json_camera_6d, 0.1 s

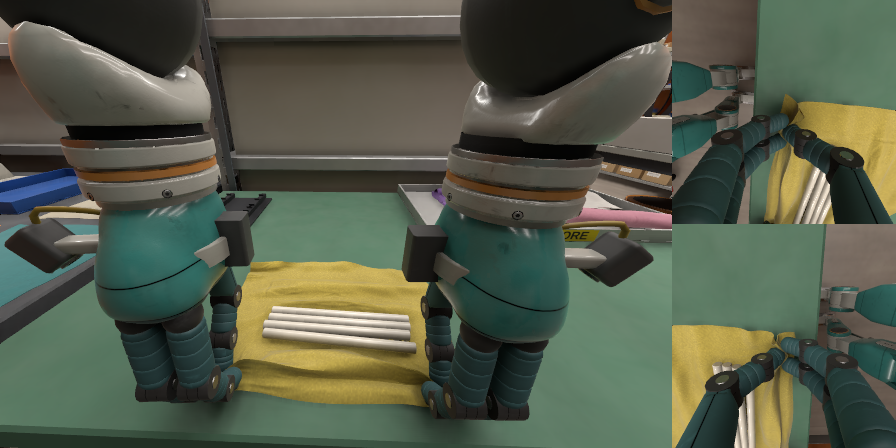R 87 123 190, -1 91 42, 0 42 -91, 0, tips 0 -8 146, 12 5 147, -12 5 147. L -95 115 193, -1 91 42, -4 -42 91, 0, tips 0 7 145, 12 -4 147, -12 -4 147. Base. Head 0 26. Camera 212, 0 -90 -44
{"right": {"position": [0.087, 0.123, 0.190], "rotation": [1.000, 0.004, 0.004, 0.003, 0.421, -0.907], "gripper": 0.000, "thumb": [0.000, -0.008, 0.146], "index": [0.012, 0.005, 0.147], "middle": [-0.012, 0.005, 0.147]}, "left": {"position": [-0.095, 0.115, 0.193], "rotation": [-0.999, 0.009, -0.037, -0.037, -0.423, 0.906], "gripper": 0.000, "thumb": [0.000, 0.007, 0.145], "index": [0.012, -0.004, 0.147], "middle": [-0.012, -0.004, 0.147]}, "base": [0.000, 0.000, 0.000], "head": [-0.002, 0.451]}

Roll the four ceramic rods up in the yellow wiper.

{"right": {"position": [0.087, 0.126, 0.190], "rotation": [1.000, 0.003, 0.003, 0.002, 0.417, -0.909], "gripper": 0.000, "thumb": [0.000, -0.002, 0.143], "index": [0.012, 0.001, 0.145], "middle": [-0.012, 0.000, 0.145]}, "left": {"position": [-0.095, 0.115, 0.193], "rotation": [-0.999, 0.008, -0.037, -0.037, -0.422, 0.906], "gripper": 0.000, "thumb": [0.000, -0.003, 0.141], "index": [0.012, 0.004, 0.144], "middle": [-0.012, 0.004, 0.144]}, "base": [0.000, 0.000, 0.000], "head": [-0.003, 0.451]}
